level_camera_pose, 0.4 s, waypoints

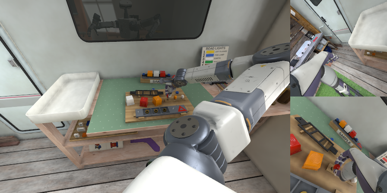R 162 479 614, 0 100 0, -12 0 99, 13, tips 15 32 124, 24 60 125, 6 60 126, -9 40 59, -21 40 53. L -493 295 210, 0 100 0, 86 0 -52, 96, tips 15 12 123, 21 -106 124, 4 -106 125, -13 -107 122, -28 -104 102. Base. Head -59 39. Camera 553, 0 63 78, 100 0 0
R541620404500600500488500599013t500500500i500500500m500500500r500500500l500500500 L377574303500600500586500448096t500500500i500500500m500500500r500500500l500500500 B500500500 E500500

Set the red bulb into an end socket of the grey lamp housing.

R536616389500600500487500599000t502515495i498492497m500491497r499501498l500501499 L377574302
